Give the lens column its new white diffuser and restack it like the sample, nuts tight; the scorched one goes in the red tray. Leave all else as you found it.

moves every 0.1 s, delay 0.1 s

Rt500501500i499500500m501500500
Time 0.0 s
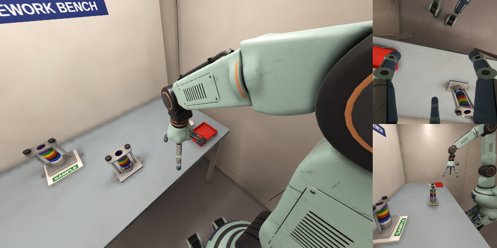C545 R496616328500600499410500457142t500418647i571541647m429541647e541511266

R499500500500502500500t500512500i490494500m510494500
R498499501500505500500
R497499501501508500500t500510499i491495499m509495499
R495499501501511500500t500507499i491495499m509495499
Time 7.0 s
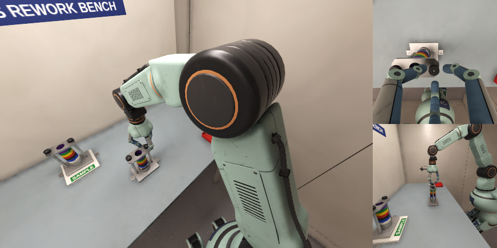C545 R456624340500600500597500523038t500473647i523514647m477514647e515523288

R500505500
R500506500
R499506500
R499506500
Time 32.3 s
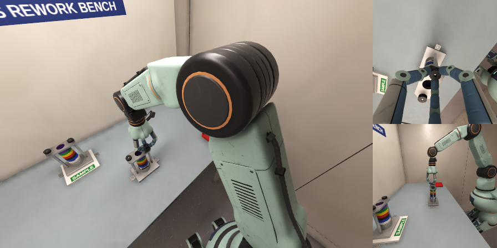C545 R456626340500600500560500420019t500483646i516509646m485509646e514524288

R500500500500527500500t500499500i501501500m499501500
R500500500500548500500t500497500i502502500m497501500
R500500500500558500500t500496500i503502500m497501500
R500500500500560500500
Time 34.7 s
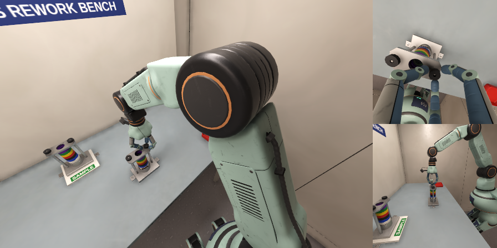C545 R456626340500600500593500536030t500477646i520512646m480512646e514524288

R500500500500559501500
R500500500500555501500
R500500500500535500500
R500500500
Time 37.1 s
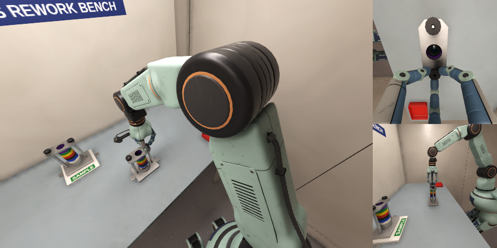C545 R456626340500600500457500590019t500482646i515509646m485509646e514524288

R500499500501441500500
R500500501501441500500
R500500500500441499500
R500500500500440499500
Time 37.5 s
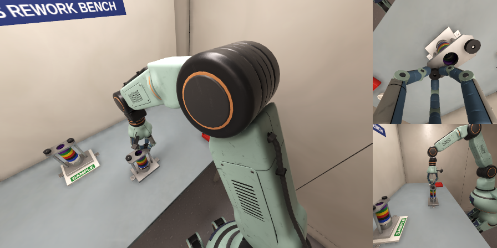C545 R456626340500600500406500534019t500482646i515509646m485509646e514524288

R500500500501440500500
R500500500501441500500t500512494i486491492m514492492
R500500500500440499500
R499500500500441499500
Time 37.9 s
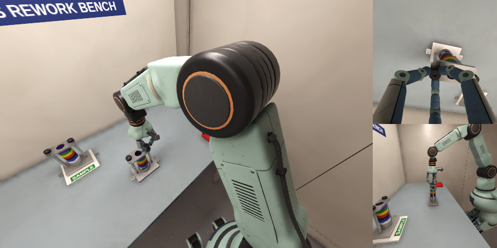C545 R456626340500600500421500439019t500482646i516508646m486509646e514524288

R500500500500440500500
R500500500500440500500
R500499500501440500500
R500498500501440500500m513491492
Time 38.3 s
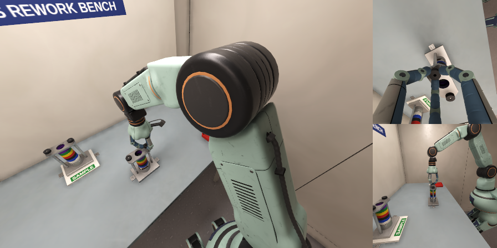C545 R456626340500600500499500400019t500483646i516508646m486509646e514524288

R500497500500444500500
R500498500500466500500
R500500500500488500500
R500500500
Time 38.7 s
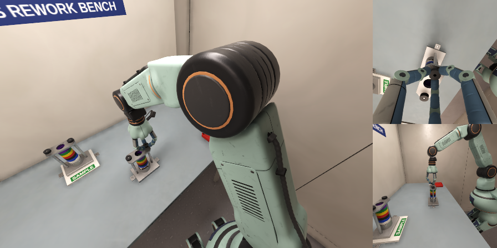C545 R456625340500600500559500420019t500483646i516509646m485509646e515524288

hold
R500499500
R500495500
R500489499500502500500
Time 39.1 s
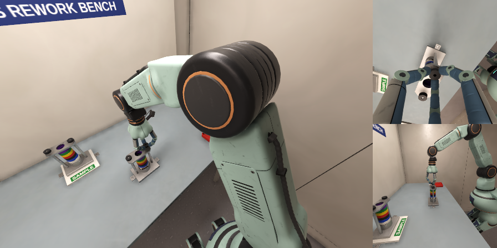C545 R456624340500600500560500420019t500483646i516509646m485509646e515524288

R497480495500508500500
R495475490500515500500
R492480484500524500500
R490489480500532500500
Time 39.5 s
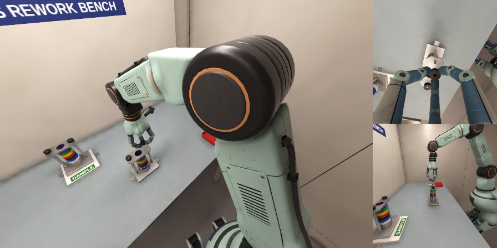C545 R454616337500600500546500411019t500483646i516509646m485509646e516522285

R489497478500534500500
R488502478499535500500
R488506478499535500500
R488509478499535500500
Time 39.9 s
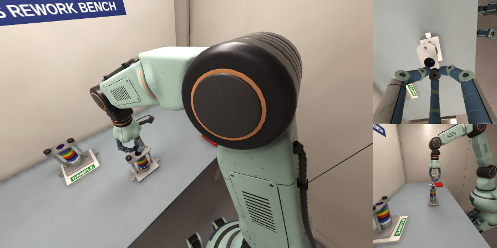C545 R449615327500600500496500400019t500483646i516509646m485509646e516520282

R489512477500535501500
R489514477500536501500
R488516478499536500500
R488518478499535500500
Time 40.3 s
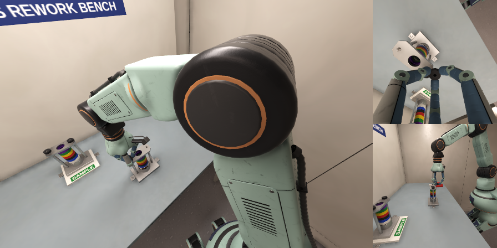C545 R444620317500600500446500416019t500483646i516509646m485509646e514520280

R488520478499535501500
R489522478499535501500
R489526478500536500500
R489529478500535500500
